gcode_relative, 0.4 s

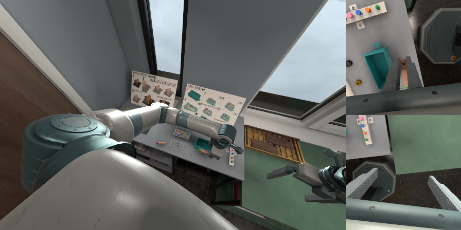R 445 -322 244, 1 0 -100, 0 -100 0, 128. L 446 -10 113, 1 -1 -100, -99 -14 -1, 14. Base. Head 35 52. Camera 117 41 815, 50 36 -79, 58 -82 0

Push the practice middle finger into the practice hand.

T2 G91 G1 X-23.8 Y104.3 Z1.0 A0.3 B-0.1 C-16.2 S0.0
